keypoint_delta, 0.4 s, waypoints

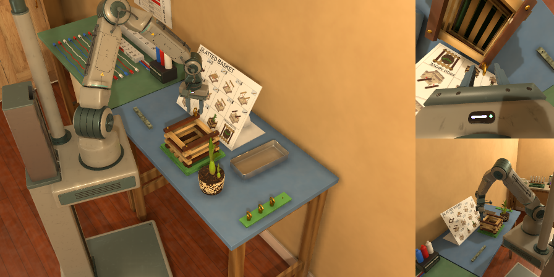R -71 1147 1469, 0 100 0, -97 0 26, 42. Base. Camera 1298, -1 66 75, 100 2 0

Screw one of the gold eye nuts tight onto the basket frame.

R499499499488501558514501445 B500500500
